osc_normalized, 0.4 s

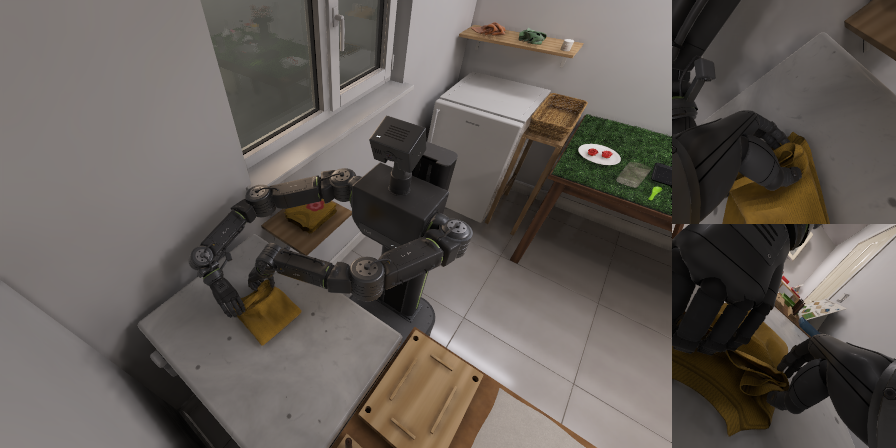R 590 -248 889, 4 30 -95, 13 94 30, 28, tips 12 19 105, 18 60 105, 3 60 105, -11 59 102, -23 61 92. L 470 -243 888, -6 18 -98, -27 94 19, 28, tips 13 -19 104, 17 -60 105, 3 -60 105, -11 -59 102, -23 -61 92. Base. Camera 791 364 1843, -52 -45 -72, -63 77 -3

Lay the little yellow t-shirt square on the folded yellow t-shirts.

[0.001, -0.023, 0.004, -0.052, 0.011, 0.000, 0.29, 0.000, 0.000, 0.000, 0.000, 0.000, 0.000, 0.000, 0.000, 0.000, 0.000, 0.000, 0.000, 0.000, 0.000, 0.000, -0.002, -0.023, 0.007, -0.047, -0.012, 0.029, 0.29, 0.000, 0.000, 0.000, 0.000, 0.000, 0.000, 0.000, 0.000, 0.000, 0.000, 0.000, 0.000, 0.000, 0.000, 0.000, 0.000, 0.000, 0.000]
